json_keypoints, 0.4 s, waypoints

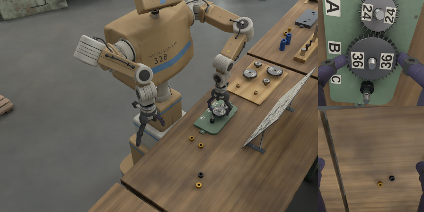R 316 -356 236, 0 0 -100, 0 100 0, 126, tips 0 -74 146, 0 74 147. L 341 97 47, 0 0 -100, 96 26 0, 68, tips 0 44 146, 0 -41 146. Base. Camera 1055 -968 1308, -54 49 -69, 71 70 -6
{"right": {"points": [315.7, -356.2, 356.5, 315.5, -429.0, 236.3, 315.6, -282.9, 236.7], "thumb": [0.0, -74.4, 146.1], "index": [0.0, 73.6, 146.7]}, "left": {"points": [340.8, 96.4, 166.6, 383.6, 108.5, 46.7, 298.6, 85.1, 46.4], "thumb": [0.0, 44.2, 146.0], "index": [0.0, -40.5, 146.5]}, "base": [0.0, 0.0, 0.000]}

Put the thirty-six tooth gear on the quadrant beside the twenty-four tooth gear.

{"right": {"points": [315.9, -356.1, 356.5, 315.6, -428.8, 236.3, 315.7, -282.7, 236.7]}, "left": {"points": [341.3, 96.7, 157.6, 377.1, 106.9, 37.8, 306.5, 87.5, 37.5], "thumb": [0.0, 20.0, 142.0], "index": [0.0, -5.3, 137.4]}}
